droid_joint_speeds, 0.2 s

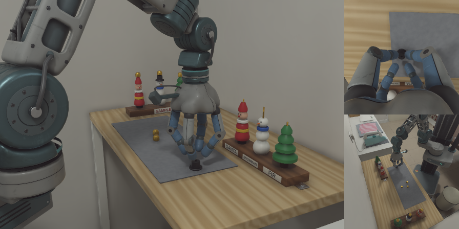R joints 93 -73 23 107 0 51 -26, 405 -300 53, 0 0 -100, 100 10 0, 28, tips 0 -23 158, 23 0 157, 0 23 157, -23 0 157. Torso joints 508. Camera -289 -586 370, 85 43 -30, 44 -90 -2

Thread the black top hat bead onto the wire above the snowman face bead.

[-0.01, 0.01, 0.06, 0.04, 0.00, -0.10, 0.00, 0.82, 0.000, 0.000, 0.000, 0.000, 0.000, 0.000, 0.000, 0.000, 0.000, 0.000, 0.000, 0.000, 0.000]
